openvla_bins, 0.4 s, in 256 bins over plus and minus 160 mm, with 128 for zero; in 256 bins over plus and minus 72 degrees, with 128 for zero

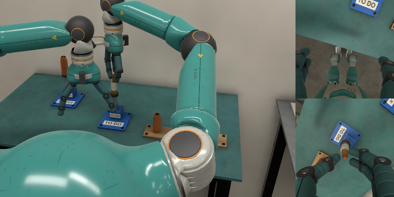R -106 -75 1089, -1 87 49, -38 -46 80, 16, tips 0 -17 145, 12 16 147, -12 16 147. L -175 29 963, -1 86 50, 100 -2 5, 126, tips 0 75 145, 12 -74 147, -12 -74 147. Base. Camera 1502, 1 -87 -50

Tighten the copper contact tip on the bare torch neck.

128 128 128 128 130 129 13 128 131 128 128 124 128 128 123 128 128 128 128 128 128 128 255 128 128 128 128 128 128 128 128 128 128 128 128
